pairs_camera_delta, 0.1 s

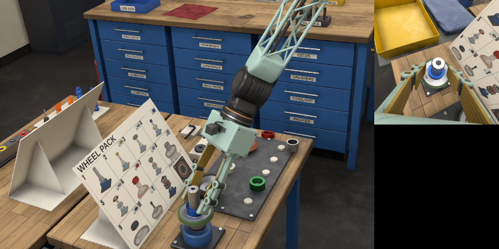R 28 204 1322, -41 89 17, -52 -39 76, 64. Camera 977, -9 -86 -50

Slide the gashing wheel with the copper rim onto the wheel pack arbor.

position x=+24 y=-31 z=+9 rotation rx=+0.1 ry=+1.3 rz=+0.8 grip=+40
